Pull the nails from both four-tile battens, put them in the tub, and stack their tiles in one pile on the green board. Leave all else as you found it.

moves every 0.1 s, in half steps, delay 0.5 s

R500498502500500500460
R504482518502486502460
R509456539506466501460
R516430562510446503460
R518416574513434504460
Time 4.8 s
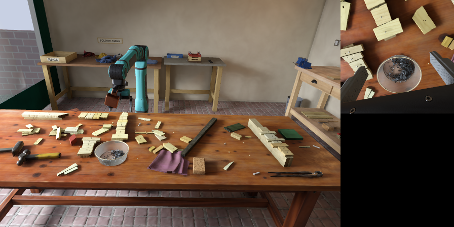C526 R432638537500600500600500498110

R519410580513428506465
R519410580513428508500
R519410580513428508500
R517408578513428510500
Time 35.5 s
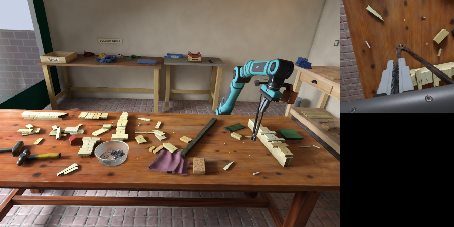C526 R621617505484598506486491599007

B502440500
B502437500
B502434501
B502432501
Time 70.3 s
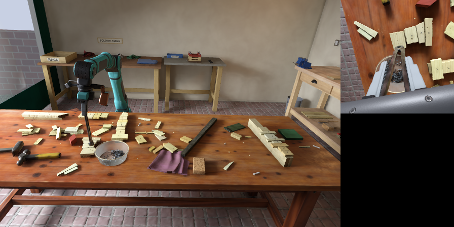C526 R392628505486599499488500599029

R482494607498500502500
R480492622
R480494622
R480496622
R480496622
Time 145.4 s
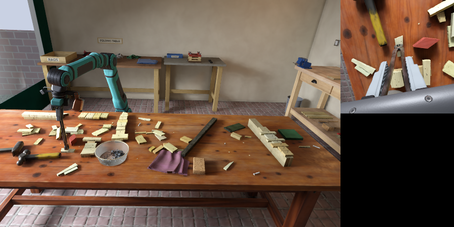C526 R354640512485599498488501599030

hold
hold
hold
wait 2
R500498502
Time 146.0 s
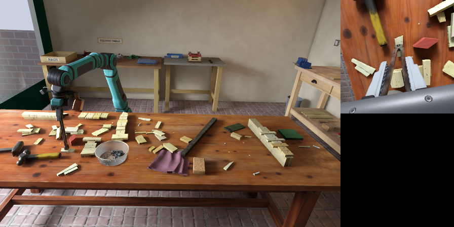C526 R354640512485599498488500599030

hold
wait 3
R500496502
hold
hold
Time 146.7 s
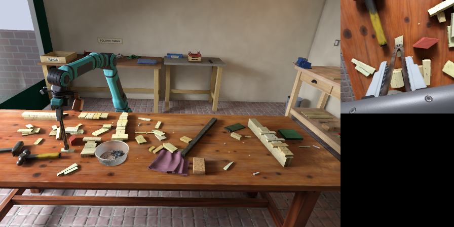C526 R354640512485599498488500599030

hold
R503496504500500500510
R503496504500500500504
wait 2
R500500502
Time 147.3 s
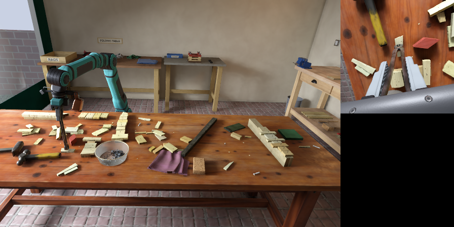C526 R354640512485599498488500599030

R500508500
R500512500500500502500
R502512500
hold
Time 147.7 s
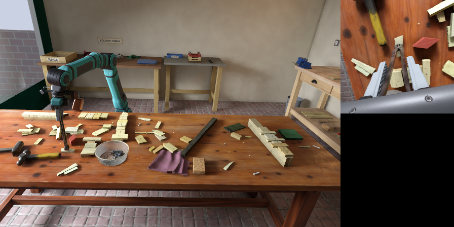C526 R354640512485599498488500599034

hold
R500508502500500500466
hold
hold
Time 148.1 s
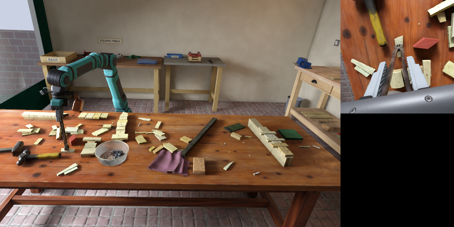C526 R354641512485599498488500599034

R500508502502500500500
hold
hold
hold
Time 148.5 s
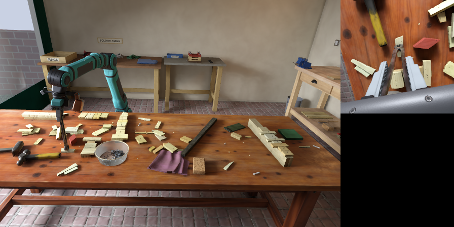C526 R354641512485599497488501599030

hold
R500498502500500500500
hold
hold
hold
R500496502
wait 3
R503496504500500500510
R503496504500500500505
hold
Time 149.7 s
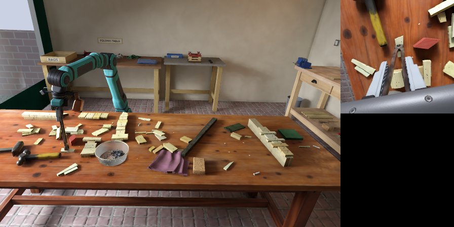C526 R354641512485599498488501599029

R502498502
hold
R500504502
R500510502
R500512502
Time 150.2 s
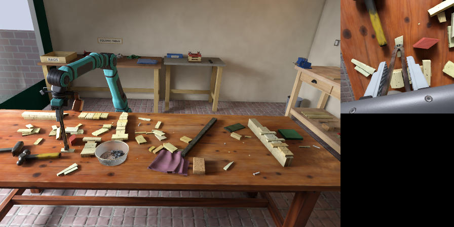C526 R354641512485599498488500599034

hold
R500512500502500500466
hold
hold
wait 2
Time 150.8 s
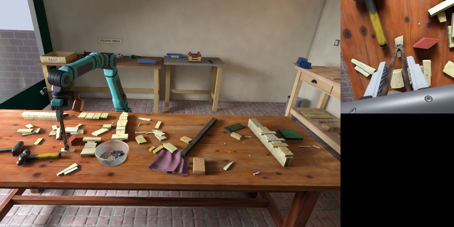C526 R354641512485599497488501599034

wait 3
R496510499502500498500
R487508494503500494500
R464512491503500479500
R442516490505500465500
R418524489505500451500
R403538487507500445500
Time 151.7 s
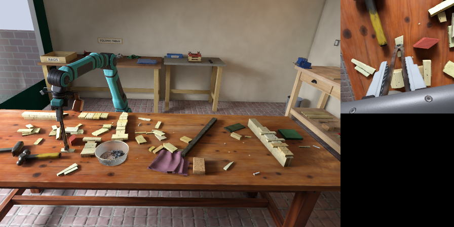C526 R354641512485599497488501599029

R399544487504502443500
R404548489505502445500
R412538494504500443500
R417534495507500445500
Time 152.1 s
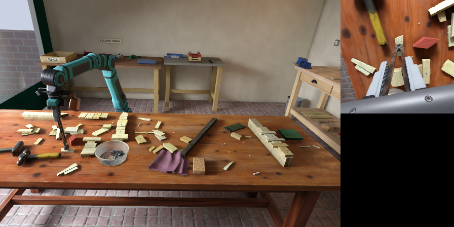C526 R350641511494600500488500599029

R427538494505500449500
R435538495506500453500
R449534497505500461500
R460526499504500467500
